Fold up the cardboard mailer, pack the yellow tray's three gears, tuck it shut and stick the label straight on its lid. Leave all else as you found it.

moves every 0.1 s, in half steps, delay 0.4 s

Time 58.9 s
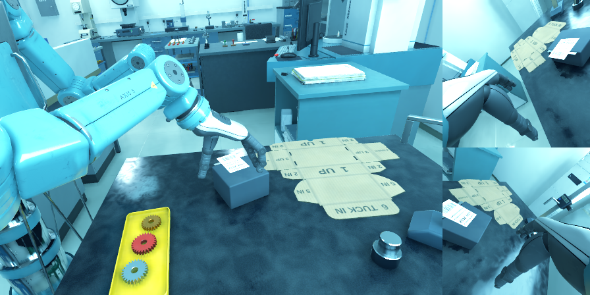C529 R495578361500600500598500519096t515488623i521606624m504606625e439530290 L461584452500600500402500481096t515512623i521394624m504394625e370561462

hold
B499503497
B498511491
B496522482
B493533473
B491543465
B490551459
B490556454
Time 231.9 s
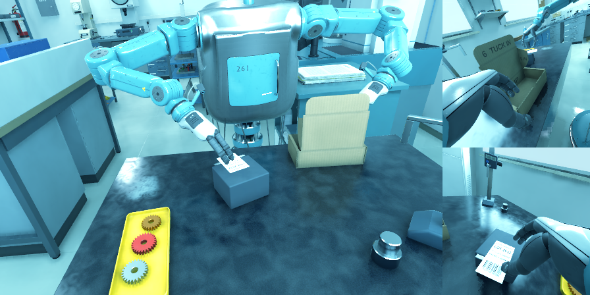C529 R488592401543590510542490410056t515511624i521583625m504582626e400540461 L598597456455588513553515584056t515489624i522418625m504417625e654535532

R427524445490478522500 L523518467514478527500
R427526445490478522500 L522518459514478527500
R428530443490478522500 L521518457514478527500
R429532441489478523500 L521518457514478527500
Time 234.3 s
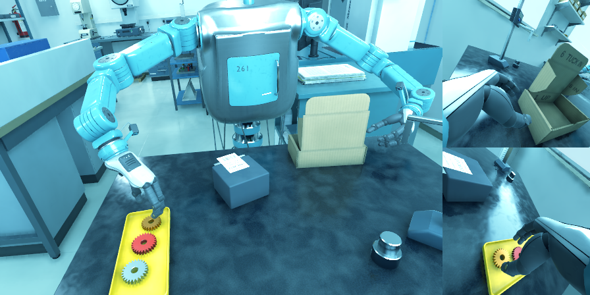C529 R445605369500600500577500436056t515511624i521583625m504582626e411543450 L612605436409541500500500600057t515489624i522417625m504417625e644565527

Lt500508492m500485491
Lt499503496
hold
R496500503 L498500499t500501499 B500500501
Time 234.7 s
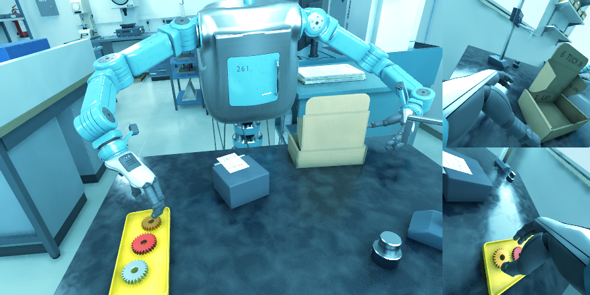C529 R445605369500600500577500436056t515511624i521583625m504582626e411543450 L612605436409541500500500600096t516527615i522379613m504384617e644565527

R491500509 L495500497 B501499503
R484500515500502500500 L489500495500502500500 B503499507
R475502519500506500500 L486500493500504500500 B505499511
R468502525500506500500 L482500491502506501500 B506499514
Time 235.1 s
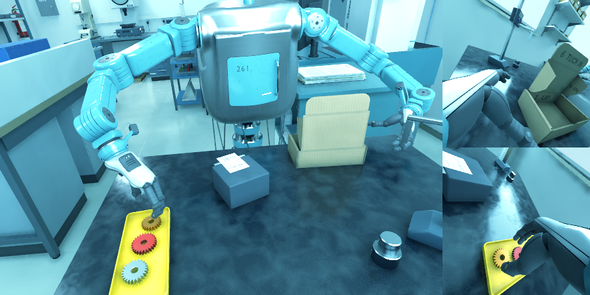C529 R445605369500600500577500436056t515511624i521583625m504582626e411543450 L612605436409541500500500600096t515536607i522371607m504369608e644565527

R460500532500506500500e464486534 L478500491502508501500 B507499516
R456500536500508500500e460482536 L474500490500508500500 B507499518
R453500537500508500500 L472502489500508500500 B508498520
R452500539500508500500 L472500489500508500500 B508498521
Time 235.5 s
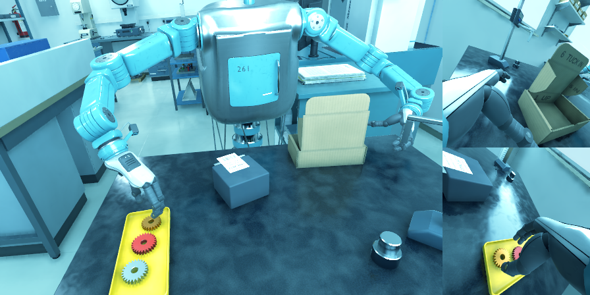C529 R445605369500600500576500436056t515511624i521583625m504582626e409543450 L612605436409541499500500600096t515536607i522371607m504369608e644566527

R450500540500510500500 L470498488500508500500 B509498521
R452500539500508500500 L471500491500508500500 B509499521
R456500536501508498500 L474500490500508500500 B508499520
R459500534503508499500 L477500489500508500500 B507499518
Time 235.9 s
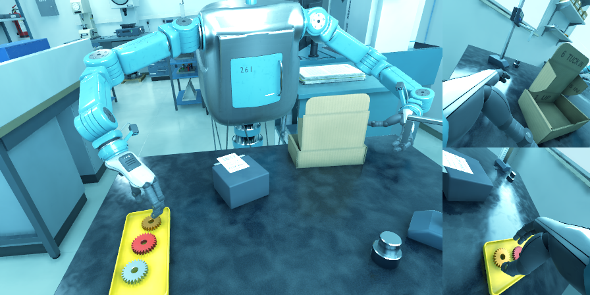C529 R445605369500600500577500436056t515511624i521583625m504582626e406540449 L612605436409540500500500600096t515536606i522371607m504369608e643568527

R464498529502506501500 L478500491500506500500 B506498515
R471500524500504500500 L483500494500506500500e501498489 B505499512
R479500516500504500500 L487500494 B503499509
R489500510 L495500497 B502500506
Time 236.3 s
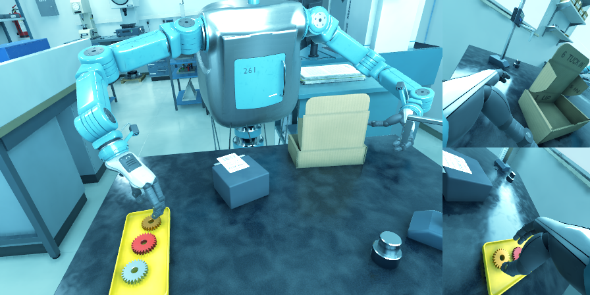C529 R445605368500600500577500436056t515511624i521583625m504582626e403537447 L612605436409540500499500600096t515536606i522371607m504369608e642569528

hold
hold
R499500502 L500500500
hold
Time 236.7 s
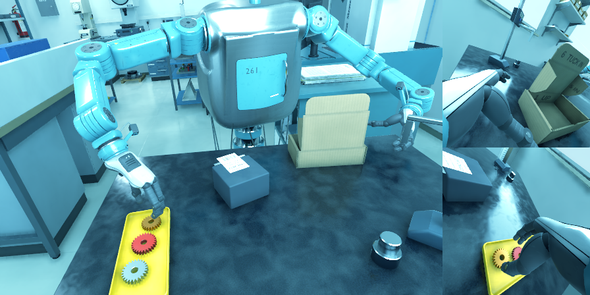C529 R445605368500600500577500436056t515511624i521583625m504582626e403534446 L612605436409540500500500600096t515536606i522371607m504369608e642570528

R500500500
hold
hold
hold
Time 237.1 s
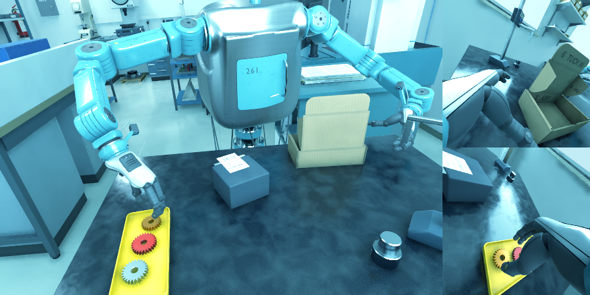C529 R445605369500600500577500436056t515511624i521583625m504582626e403534445 L612605436409540499499500600096t515536606i522371607m504369608e642570528

Le493510501
Le482524500
Le473534500
Le470536499
Le469536496
Le471532495
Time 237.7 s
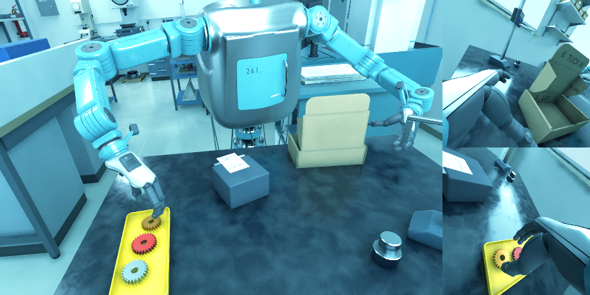C529 R445605369500600500577500436056t515511624i521583625m504582626e403534445 L612605436409540499499500600096t515536606i522371607m504369608e642571528

hold
hold
hold
L485510499t500496504i500504504m500505504
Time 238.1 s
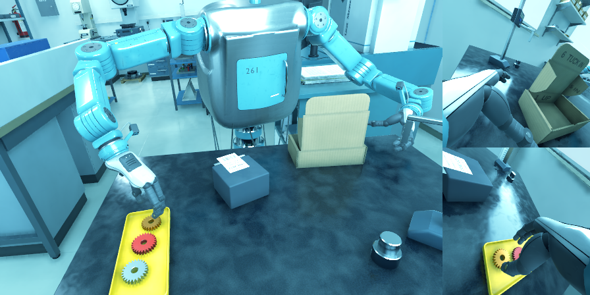C529 R445605369500600500577500436056t515511624i521583625m504582626e403534445 L612605436409540499499500600096t515536606i522371607m504369608e636578528

L469520500t500495505i500505504m500506505
L459522502i500505504
L460516501t500497503i500504503m500504503
L458514500i499500500m501500500
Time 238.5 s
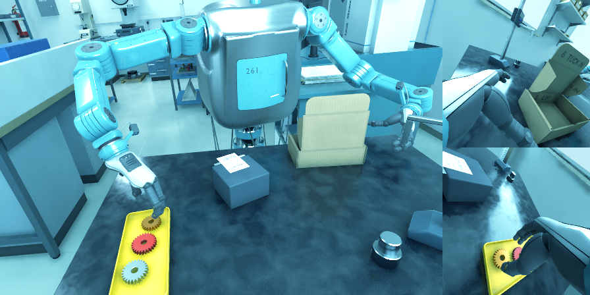C529 R445605369500600500577500436056t515511624i521583625m504582626e403534445 L612605436409540499499500600096t515536606i522371607m504369608e634580528

L458514500t500497502i499503502m500502501
L455512501t500501500i500501501m500501501
L460510501t500499501i500502502
L476508499t500492504i500506503m500504502
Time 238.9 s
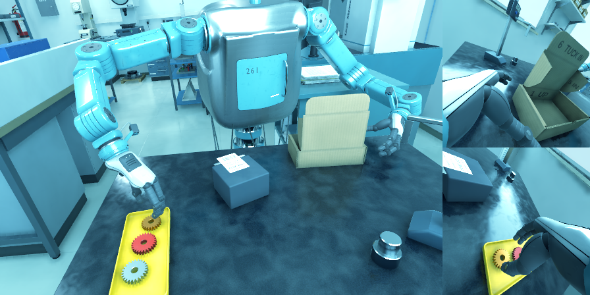C529 R445605369500600500577500436056t515511624i521583625m504582626e403534445 L603609436409541499499500600096t515531612i522377612m504376614e631583529

Lt500499500i500501500m500501500
Li500498499m500499500
Lt500504498
Lt500500499i500500501m500502502
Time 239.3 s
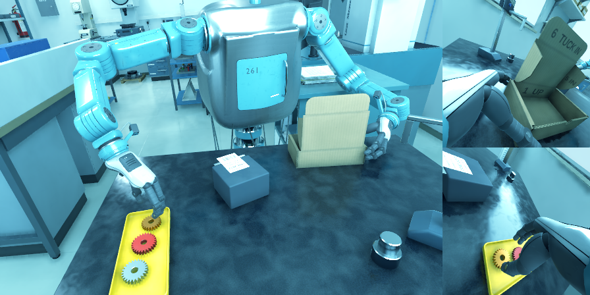C529 R445605369500600500577500436056t515511624i521583625m504582626e403534445 L595611437409540499499500600096t515530613i521378614m504377614e628585531

Lt500494504i500508506m500505504
Lt500489507i500506504m500506504
Lt500492506m500505504
Lt500503498i500500499m500506503
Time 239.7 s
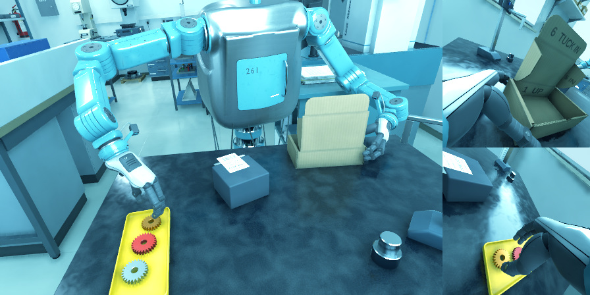C529 R445605369500600500577500436056t515511624i521583625m504582626e403534445 L594612437409540499499500600096t515529613i521377613m504377615e627585531

Lt500505496i500505502m500501500
Lt500502497i500506503m500501499
Lt500497501i500507504m500501500
Lt500495502i500506503m500502501
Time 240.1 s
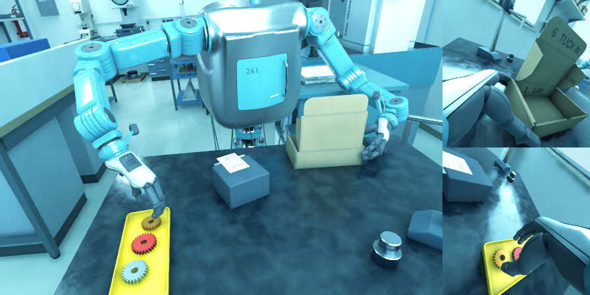C529 R445605369500600500577500436056t515511624i521583625m504582626e403534445 L594612436409540499499500600096t515523618i521382617m504383619e627585531

Lt500494503i500506503m500503502
Lt500494503i500506503m500504502
L498500499t500494503i500508503m500504502
L495500496500498500500t500493503i500510504m500505502
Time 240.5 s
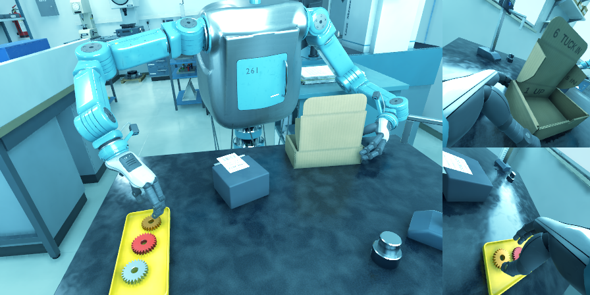C529 R445605369500600500577500436056t515511624i521583625m504582626e403534445 L594612436409540499499500600096t515524616i521387620m504386620e627585531

L491500491500496500500t500491503i499511504m500505502
L486500487500492500500t500490503i499511504
L483500481500490500500t499489503i499512504m500505501
L480500477500488500500t499489503m500506501
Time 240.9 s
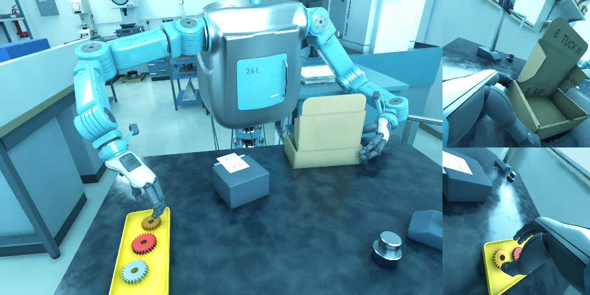C529 R445605369500600500577500436056t515511624i521583625m504582626e403534445 L594612436409540499499500600096t515522618i521388620m504389622e627585531

L477500473500486500500t499491503
L473500474500484500500t499494502i500511504m500505501
L473500474500484500500t499496501i500509504m500504501
L474500472500484500500t499497501i500508503m500503501
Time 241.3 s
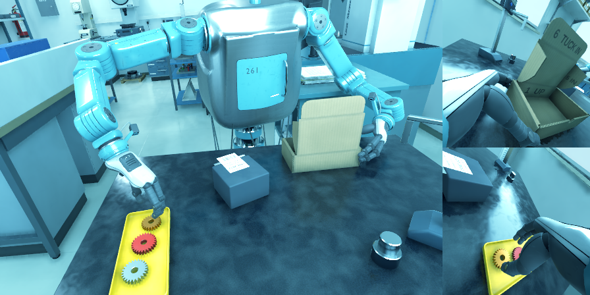C529 R445605369500600500577500436056t515511624i521583625m504582626e403534445 L591612433409540494493500600096t516520618i521388621m504389622e626586531

L475500473500486500500t499498500i499507503m500502501
L476500475500486500500t499499499i499506502m500501500
L477500478500486500500t500500499i499505502
L480500481500490500500
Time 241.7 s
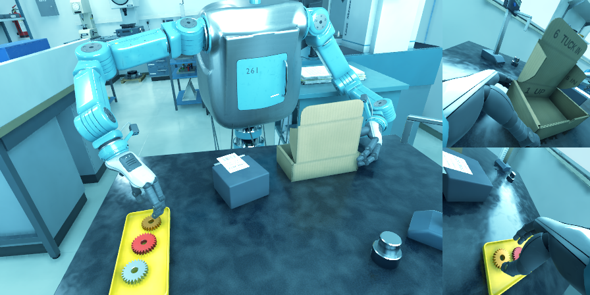C529 R445605369500600500577500436056t515511624i521583625m504582626e403534445 L586612427410540484482500598096t515521618i522387621m504389623e623588530

L485500486500492500500t500497501i500508503m500502501
L493500492t500493503i500510504m500503501
Lt500490504i500512504m500504501
Lt500491503
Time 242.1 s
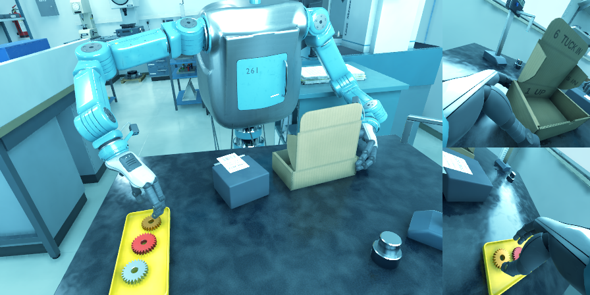C529 R445605369500600500577500436056t515511624i521583625m504582626e403534445 L581612421412540475472500596096t515522617i521388621m504389623e620590529

Lt499494502i499509503m500503500
R500502500500498500500m500501500 Lt501497501i500506502m500502500
R497512501500484500500 Lt499499500i500502501m500501500
R497524501500470500500 Lt499501500i501500500m500499500
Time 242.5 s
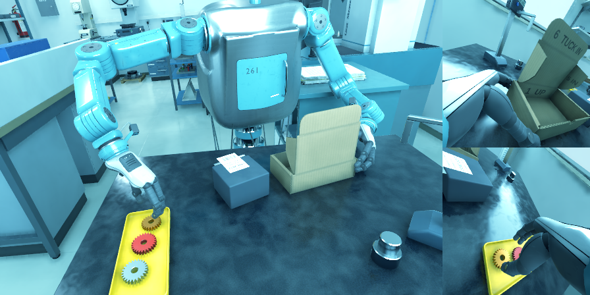C529 R445605369500600500577500436056t515511624i521583625m504582626e403534445 L579612420413540472470500595096t516521618i521388621m504389623e619591528

R497530501500464500500 Lt502502499i500499499m500499499
R497530501500466500500 Li500499499m500498499
R497530501500476500500 Lt503502498i500498498m500497498
R500532500500486500500 L498500499t500505497i500493495m500493495
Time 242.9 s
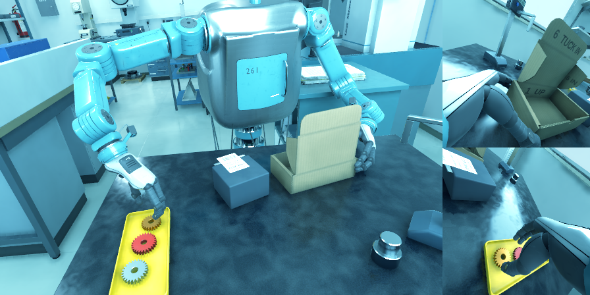C529 R445607369500600500582500442057t515511624i521583625m504583625e403535445 L579612420413540472470500595096t516522618i521387621m504389623e619591528

R500532500 L496500498t496505497i500493495m500492495
R500528500 L492500498t497504497m500494496
R500518500 L491500500t499500500
Ri501502500 L491500500
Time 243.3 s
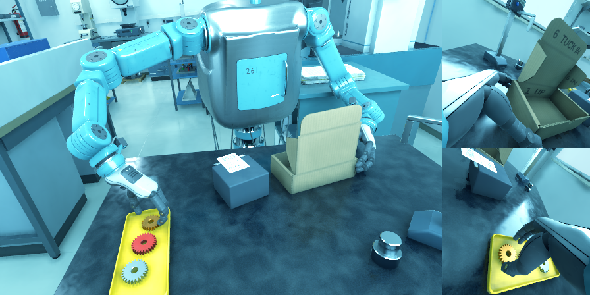C529 R444613369500600500592500461057t515511624i521583625m504583625e407539440 L579612420413540473470500595096t518524616i522385619m504386621e619591528

L490502497t500498501i500501500
Ri501503500 L490500497
L492500498
Ri500504500 L492500498
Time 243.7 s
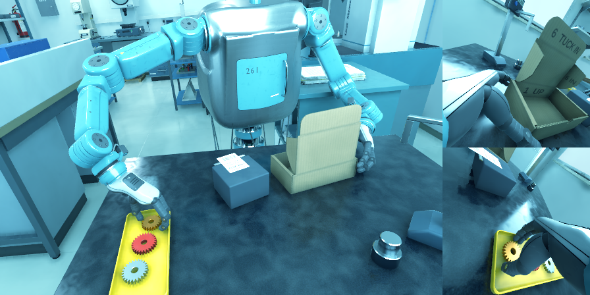C529 R444617369500600500592500462056t515511624i521581625m504583625e409542439 L578612420413540472470500595096t515528614i522379615m504379616e618592528

L495500497
Ri500505500
Rt500499500
Rm499500500
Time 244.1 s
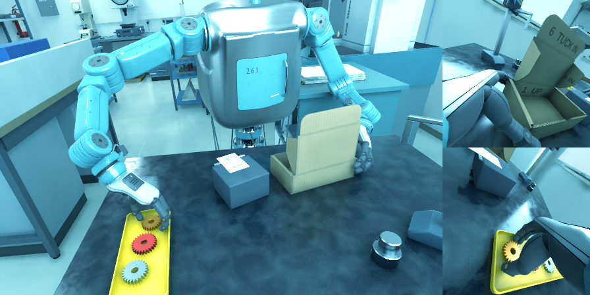C529 R444617369500600500592499462056t515511624i521581625m504583625e409542439 L576612419413540473470500595096t515527614i522380615m504379616e618592528

Rt500503500i500499500m500497500 Lt500498501i500501501m500503502
Rt500505500i500496500m500495500 Lt500496503i500503503m500505504
Ri500495500
Rt500505500i500495500m500495500 Li499500500m500500499
Rt500505500i500495500m500495500 Lt500496501i499503500m500500499
Ri500495500m500495500 Lt501491503i499506502m500502499
Rt500504500i500495500m500495500 Lt501489504i500509503m500504501
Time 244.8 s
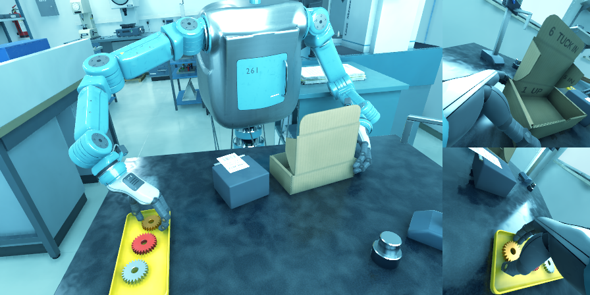C529 R444617369500600500592499462054t515512624i521580625m504581625e409542439 L576612419413540472470500595096t515526615i522380615m504381618e617592528

Rt500504500i500495500m500495500 Li500507503
Rt500499500i500495500m500501500 Lt500491504i500508504m500504502
Ri500495500m500501500
Ri500494500 Li500508504
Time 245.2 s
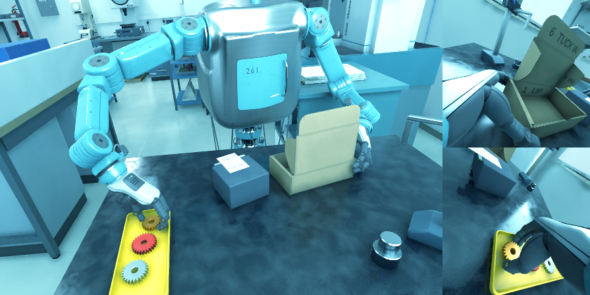C529 R445617369500600500592500462045t515515624i521577625m504575625e409542439 L576612419413540472470500595096t515522617i521382616m504383618e617592528

R496508503 Lt500490503i500509504m500504501
Rt500501500i500494500 Lm500504501
Ri500496499 Lt500491503i500507503m500503501
Rt501507500i500494499m500498500 Lt500493503i500505503
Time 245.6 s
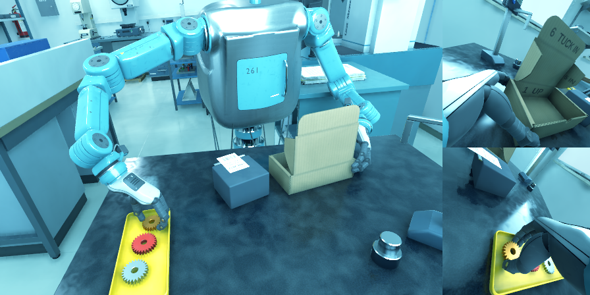C529 R445617368501600500592499462044t515515624i521574626m504574625e409542439 L576612419413540472470500595096t515520618i521384617m504386620e617592528

Rt501513498i500491498m500496499 Lt500494502i500505502m499502501
Rt501518497i500488497m500495498 Lt500495502i500505502m499501501
Lt500496501i500504501
Ri500487497m500495499 Lt500498501i500503502
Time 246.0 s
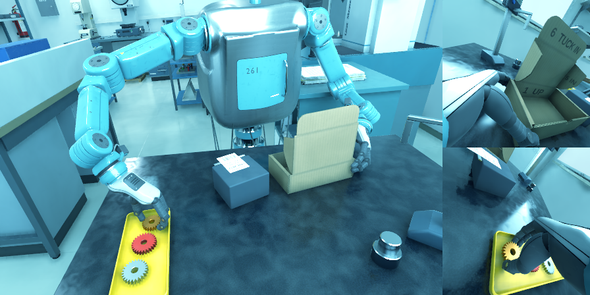C529 R445617368501600500592499462044t515515624i521573626m504574625e409542439 L576612419413540472470500595096t515519618i521385618m505387620e617592528

Lt500499500
Li500504502m500501500
R496506503 Lt501500500i500503501
R496496503 Lm500499500
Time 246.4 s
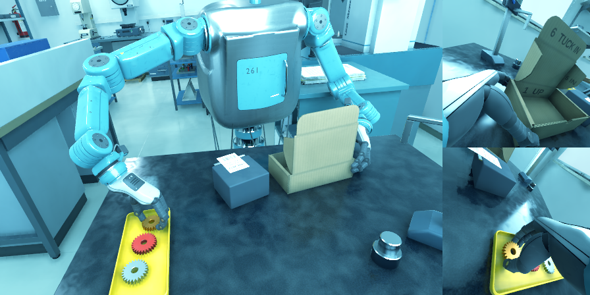C529 R445617369500600500592499462039t515518624i521572625m504573625e409542439 L576612419413540472470500595096t515519618i522384617m504386621e617592528

R496482503 Li500501501
R502458501t501513498i499489498 Lt500499500i500503501
R511440505t501511498i499491498m500497499 Lm500501500
R534442525500508500500t501512498i499490498m500496499 Lt499498501i500505502m500502500
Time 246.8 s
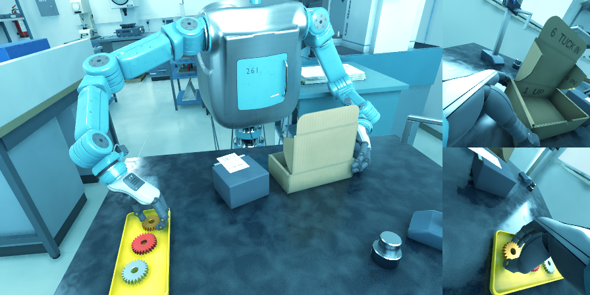C529 R445617369500600500592500462039t515518624i521572625m504572625e409542439 L576612419413540472470500595096t515521618i522384618m504386621e617592528

R555456542500514500500t502514498i499489498
R542476533500512500500t502516498i499488498 Lt500497502i499505503m500502501
R516492512t502517497m500495499 Lt501495502
hold
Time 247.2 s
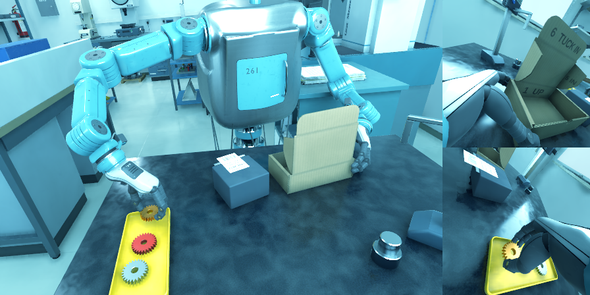C529 R446608370500600500592500461040t515517624i521571625m504572625e407539441 L576612419413540473470500595096t515521618i522384617m504386621e617592528

Ri500488497 Lt501496502i500504502
R505494503 Lt500498501i500502501
R530476521501504498500 Lt500499501m499500500
R559456539500510500500 Li500501501m500499500
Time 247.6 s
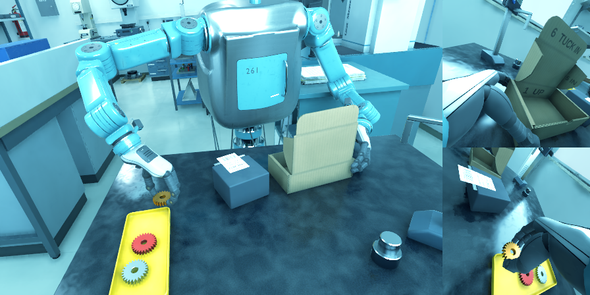C529 R453604375499600500589501455039t515517624i521571626m504572625e403534446 L576612419413540472470500595096t515522618i521384618m504387621e617592528

R572444548500512500500 Lt500499500
R575442547500510500500 Lt500499500i500501500
R576444545501508498500 Li500502501
R577444544501508498500
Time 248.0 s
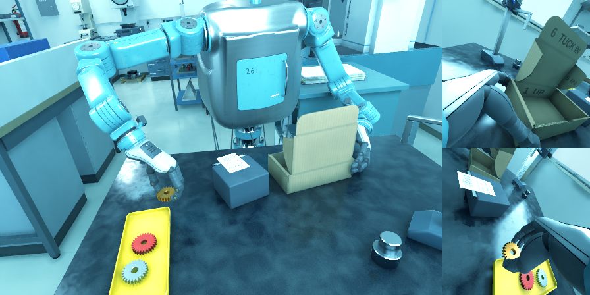C529 R457601378500600500588500453039t515517624i521571626m504572625e402534446 L575612419413540473470500595096t515522618i522384618m504387621e617592528

R579446543500508500500
R582450542500508500500e520498468 Lm500500499
R585456541501506498500e526500459
R589462541501504498500e535510450
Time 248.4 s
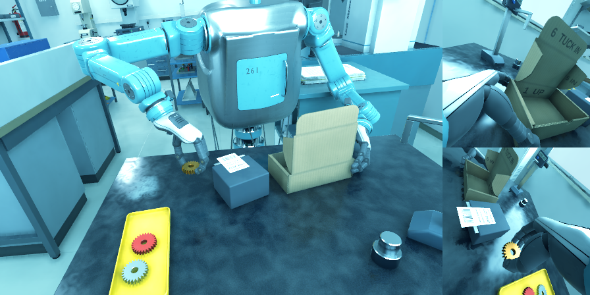C529 R473589388500600500585500447039t515517624i521571626m504572625e401531449 L576612419413540472470500595096t515522617i522383617m504386621e617592528

R591472542503504499500e552516438
R594478541503504499500
R597486538500504500500
R598496536498504499500
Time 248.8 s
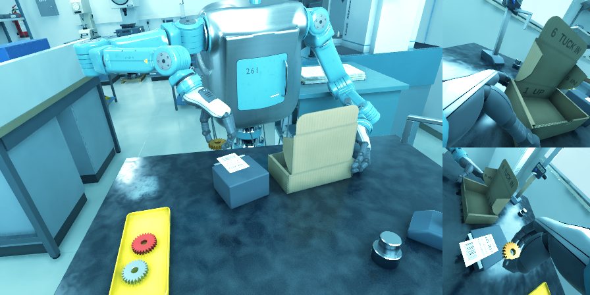C529 R489579396500600499582500443039t515517624i521571626m504572625e404531442 L576612419413540472470500595096t515522617i522382618m504386621e617592528

R597508534
R596518531501502498500
R597528529e601526456
R595534528500502500500e604524464
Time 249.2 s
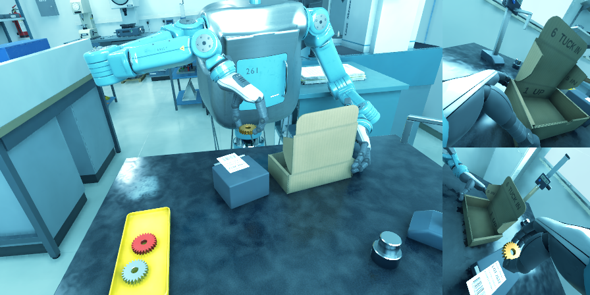C529 R512574405500600500580500441039t515517624i521571626m504572625e417534428 L576612419413540472470500595096t515522617i522382618m504386620e617592528

R590542526
R587550522
R584556519
R583560518
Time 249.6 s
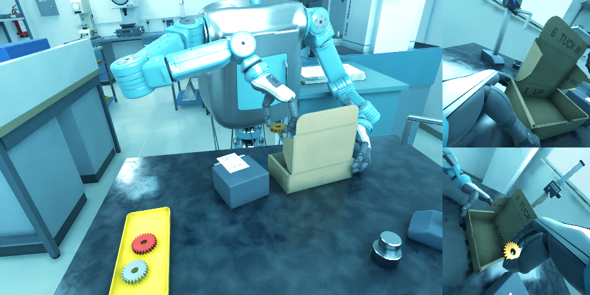C529 R530578411500600500580500439039t515517624i521571626m504572625e438540416 L576612419413541472470500595096t515522617i522382618m504386620e617592528

R574566516
R565570512500502500500e565536513
R546574502e541532516
R526574492e519534516
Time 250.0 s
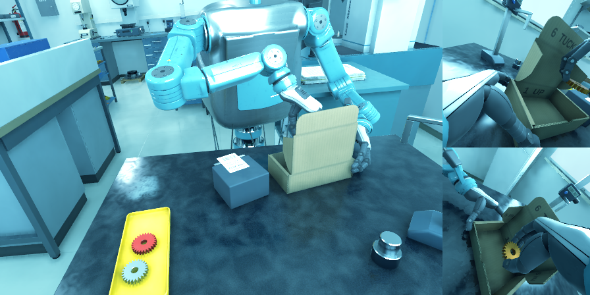C529 R551590416500600500579500439039t515517624i521571626m504572625e458547413 L576612419413540472470500595096t515522617i522382618m504386620e617592528

R511570490e506532516
R506558492e502526514
R503542495e500520509
R501530498e499514506
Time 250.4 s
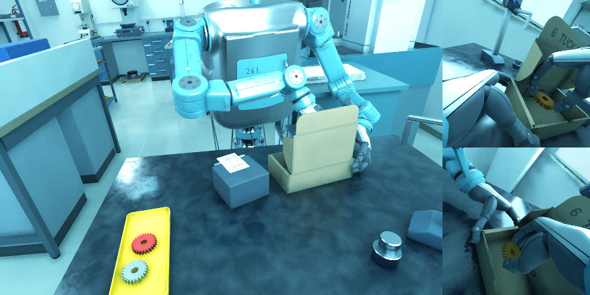C529 R564605418499600500579501438039t515517624i521571626m504572625e472555415 L576612419413540472470500595096t515522617i522382618m504386620e617592528

R500516500
hold
R497504501500500500500
hold
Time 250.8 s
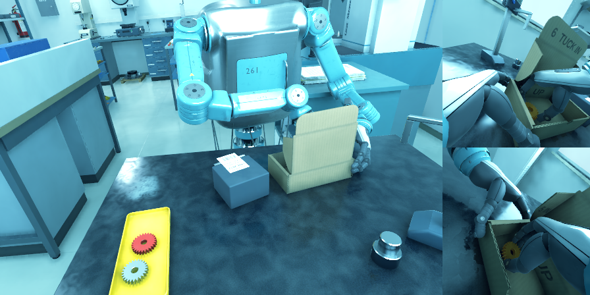C529 R565616416500600500579500438039t515517624i521571626m504572625e473561418 L576612419413540472470500595096t515522617i522382618m504386620e617592528

R498504499t501513498i499492498m501497499
Rt500504500i500497500m500499500
Rt500499500i500501500m500501500
Rt500499500
